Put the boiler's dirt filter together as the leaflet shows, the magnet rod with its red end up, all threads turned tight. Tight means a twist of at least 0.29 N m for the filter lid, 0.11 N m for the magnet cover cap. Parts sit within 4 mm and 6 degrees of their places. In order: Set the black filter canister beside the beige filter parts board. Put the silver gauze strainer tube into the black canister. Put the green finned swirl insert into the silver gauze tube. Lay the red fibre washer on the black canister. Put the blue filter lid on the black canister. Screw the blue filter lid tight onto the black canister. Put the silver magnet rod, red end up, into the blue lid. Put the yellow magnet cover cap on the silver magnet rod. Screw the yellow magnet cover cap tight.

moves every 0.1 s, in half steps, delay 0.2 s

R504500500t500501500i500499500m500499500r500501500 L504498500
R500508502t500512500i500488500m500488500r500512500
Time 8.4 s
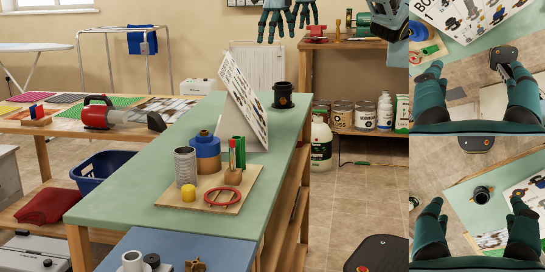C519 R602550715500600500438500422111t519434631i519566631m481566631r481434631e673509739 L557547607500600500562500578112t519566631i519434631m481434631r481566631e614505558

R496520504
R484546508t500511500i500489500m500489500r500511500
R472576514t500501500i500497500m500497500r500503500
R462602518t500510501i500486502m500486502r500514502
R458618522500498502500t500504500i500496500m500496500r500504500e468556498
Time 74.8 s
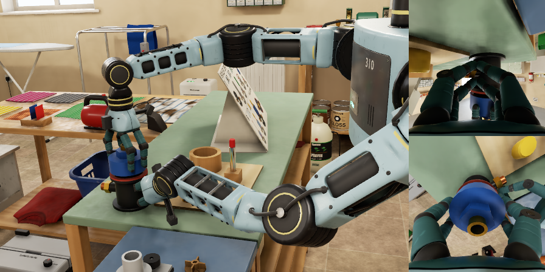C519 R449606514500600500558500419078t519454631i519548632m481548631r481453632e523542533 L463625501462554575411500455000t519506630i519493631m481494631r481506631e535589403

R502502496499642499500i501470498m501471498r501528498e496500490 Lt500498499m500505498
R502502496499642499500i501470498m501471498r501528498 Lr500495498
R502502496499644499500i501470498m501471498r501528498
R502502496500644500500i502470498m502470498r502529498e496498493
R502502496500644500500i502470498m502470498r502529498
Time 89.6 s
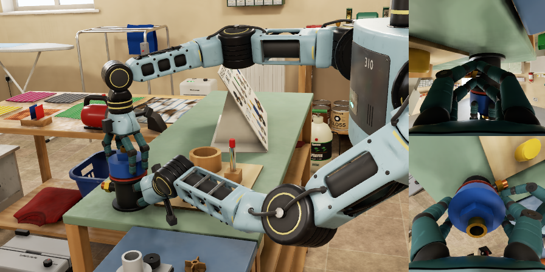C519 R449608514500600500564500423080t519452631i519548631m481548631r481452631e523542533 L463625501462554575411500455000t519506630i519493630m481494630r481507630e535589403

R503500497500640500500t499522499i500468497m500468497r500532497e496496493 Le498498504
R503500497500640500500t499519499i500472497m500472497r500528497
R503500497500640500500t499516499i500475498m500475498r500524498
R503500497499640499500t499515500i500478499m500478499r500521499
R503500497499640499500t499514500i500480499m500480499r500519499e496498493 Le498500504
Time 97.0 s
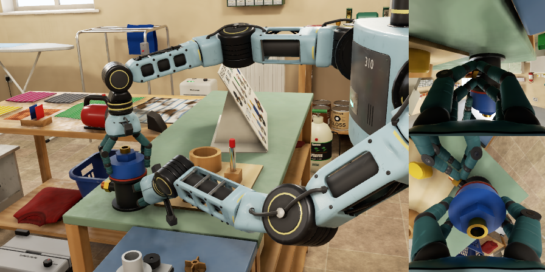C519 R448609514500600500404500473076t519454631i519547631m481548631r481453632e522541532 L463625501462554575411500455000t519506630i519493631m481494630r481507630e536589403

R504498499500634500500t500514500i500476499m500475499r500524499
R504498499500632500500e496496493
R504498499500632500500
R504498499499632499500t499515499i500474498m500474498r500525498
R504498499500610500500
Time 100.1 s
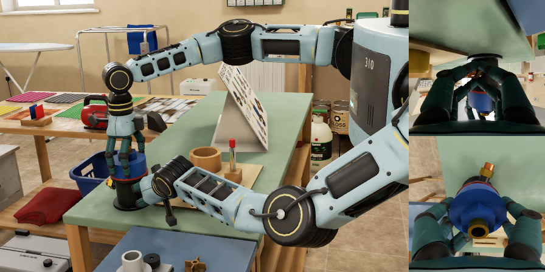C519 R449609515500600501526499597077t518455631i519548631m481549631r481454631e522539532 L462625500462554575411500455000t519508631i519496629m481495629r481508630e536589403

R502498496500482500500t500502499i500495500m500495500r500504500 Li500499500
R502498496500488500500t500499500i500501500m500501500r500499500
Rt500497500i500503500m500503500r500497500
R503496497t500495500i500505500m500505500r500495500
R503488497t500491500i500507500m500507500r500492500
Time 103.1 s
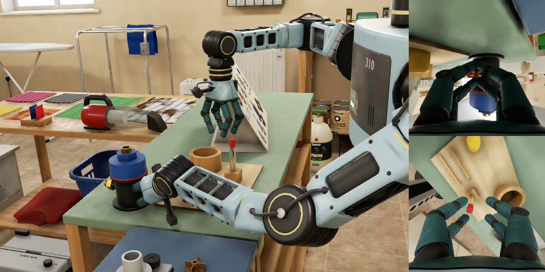C519 R512596535499600499434500575029t519477631i519523631m481523631r481477631e577542571 L463625501462554575411500455000t519507630i519494630m481494629r481507630e536589403

R528504507
Lr500501500
Li500500501m500499501r500499500
hold
Lt500501499i500498500m500496501r500502500
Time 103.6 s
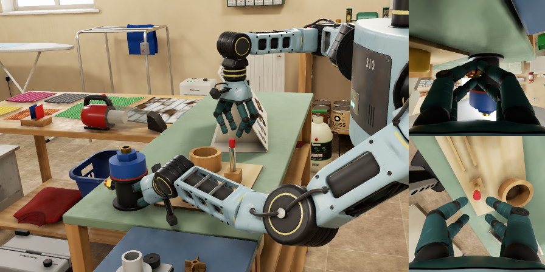C519 R519597537500600500426500567029t519477631i519523631m481523631r481477631e587546572 L463625501462554575411500455000t519508631i519493631m481493630r481509631e536589403

Lt500493496i500509495m500508496r500490495
R501502499 Lt500485491i500520487m500519488r500479487
R501510499 Lt500480489i500527482m500526483r500472482
R503520497 Lt500488493i500518489m500517490r500482490
R503530497 Lt500495497i500508495m500507496r500492496
R503530497t500503499i500497499m500496499r500504499 Lt500501501i500499500m500498501r500502501
R501526499500500500500t500506498i500492498m500491498r500509498 Lt500501500i500499500r500502500
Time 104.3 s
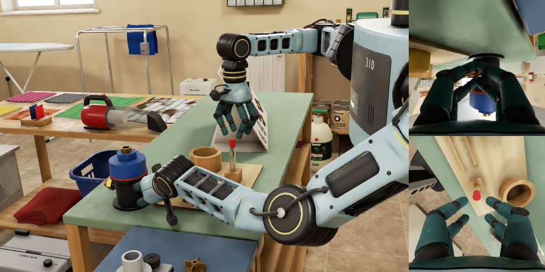C519 R519599537500600500426500567029t519477631i519523631m481523631r481477631e587546572 L463625501462554575411500455000t519505629i519495629m481495629r481505629e536589403

R501516499t500510500i500490500m500489500r500510500 Lt500501500m500499500
Rt500501500i500498500m500497500r500502500
Rt500504499i500494498m500494498r500506498 Lt500496499i500505498m500505498r500495498
Rt500504501i500497501m500497501r500503501 Lt500489494i500516491m500516491r500484491
Rt500503501m500497501r500503501 Lt500482489i500526482m500525483r500474483
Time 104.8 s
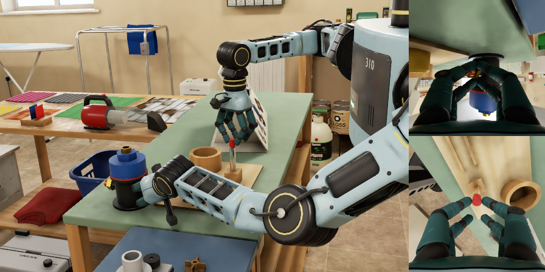C519 R519604537500600500426501567015t519484631i519516630m481515631r481485630e587546572 L463625501462554575411500455000t519507630i519493629m481493629r481508629e536589403

Rt500498500i500502501m500502501r500497501 Lt500489493i500517489m500516490r500483490
Rt500501498i500496498m500498498r500502499 Lt500496498i500507496m500506497r500493497
Rt500505497i500491495m500493496r500507496 Lt500503501i500498501m500496501r500503501
R501492499t500509497i500487495m500487495r500513495 Li500498501
R503478497m500490496r500510496 Lt500502501i500498501
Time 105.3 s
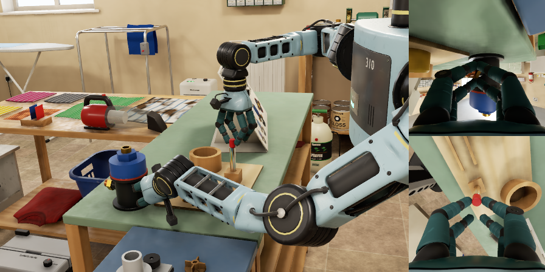C519 R519604537500600500426500567013t519485630i519515631m481512630r481487630e587546572 L463625501462554575411500455000t519505628i519494628m481494628r481506628e536589403

R502454496 Lt500498499i500504498m500504498r500496498
R502428496m500495498 Lt500489495i500516491m500517492r500484492
R490410495500498500500 Lt500482490i500525483m500526484r500474484
R474406492500490500500 Lt500486492i500520487m500521488r500479487
R446414485500478500500 Lt500493496i500511494m500511494r500489494
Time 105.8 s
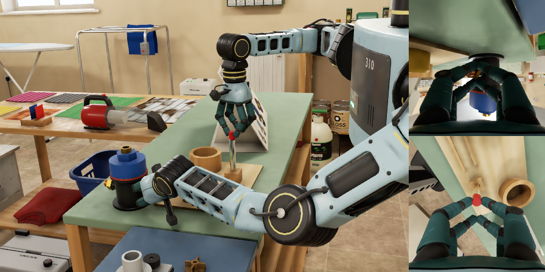C519 R519596537500600500426500567011t519486630i519514630m481506628r481493628e587546572 L463625501462554575411500455000t519506629i519495628m481495628r481506628e536589403

R416428476500466500500 Lt500501500i500501499m500501499r500498499
R391440469500456500500e388432480 Lt500503501i500496501m500497501r500503501
R377448466500452500500e378428467 Lt500503501m500497501
R373452464501450501500e382430456 Li500498501m500498501
R371454465500448503500e385438445 Lt500493497i500510495m500510495r500490495
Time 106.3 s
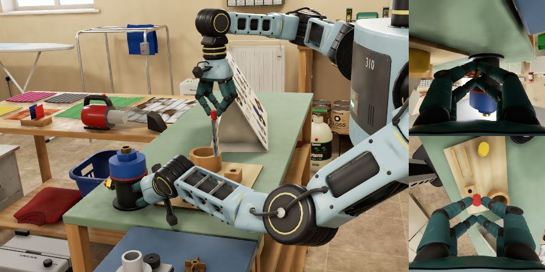C519 R505581534501600499414501552011t519486630i519514630m481506628r481493628e573538571 L463625501462554575411500455000t519508629i519493628m481493628r481507629e536589403

R371454465500448503500 Lt500484492i500522488m500521488r500479488
R371454465500448503500 Lt500482490i500525484m500525484r500475484
R370454464501448504500 Lt500490495i500516491m500516491r500484491
R370454464500446506500 Lt500496499i500506497m500506497r500494497
R370456464500448506500 Lt500503502i500497502m500496502r500503502
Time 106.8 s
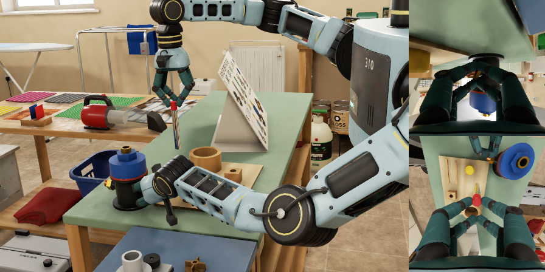C519 R478572527502600500402502518011t519486630i519514630m481506628r481493628e549526560 L463625501462554575411500455000t519505628i519495627m481495627r481505628e536589403

R374462465500448503500 Li500497502
R391470469501454504500 Lr500503501
R418482475501464504500 Lt500497498i500504498m500504498r500496498
R447490483501476504500 Lt500489494i500516491m500516491r500484491
Lt500482489i500525483m500526483r500474483
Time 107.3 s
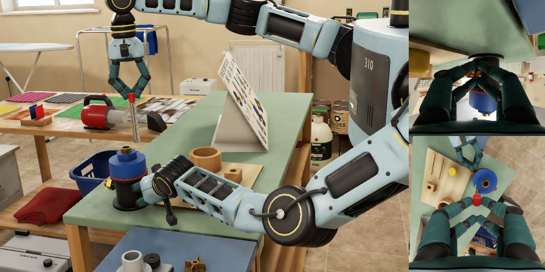C519 R453564521502600499401502484011t519486630i519514630m481506628r481493628e528523537 L463625501462554575411500455000t519508630i519492629m481492629r481508629e536589403

Lt500487492i500520487m500521487r500479487
Lt500494497i500510494m500511494r500489494
Lt500501501i500501500m500501500r500499500
Lt500503502i500496502m500497502r500503502
Lm500497501r500503501
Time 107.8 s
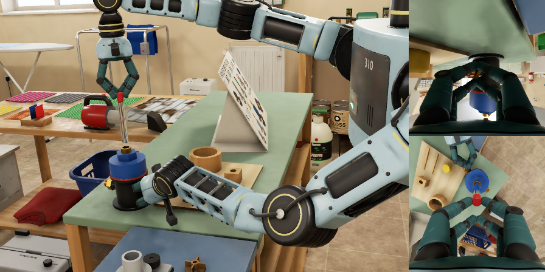C519 R448564520501600500403501476011t519486630i519514630m481506628r481493628e523524526 L463625501462554575411500455000t519506628i519495627m481494628r481505628e536589403

hold
R506498497 Lt500493497i500510495m500510495r500490495
Lt500485492i500522487m500521488r500478487
Lt500482490i500525484m500525485r500475484
Lt500490494i500516491m500515491r500484491
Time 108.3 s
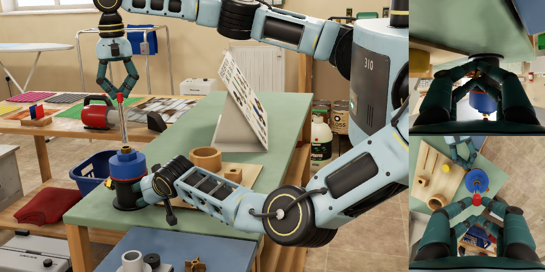C519 R448564520501600500403500476011t519486630i519514630m481506628r481493628e523524526 L463625501462554575411500455000t519506629i519494628m481494628r481506628e536589403

Lt500496498i500506497m500506497r500494497
Lt500503501i500497501m500496501r500503501
Li500496501r500503501
Lt500502501i500497501m500497501
Lt500497499i500504498m500505498r500495498
Lt500488494i500517491m500517491r500483491
Lt500482490i500526484m500526484r500474484
Lt500485492i500522487m500522487r500478487
Lt500492496i500512493m500513493r500487493
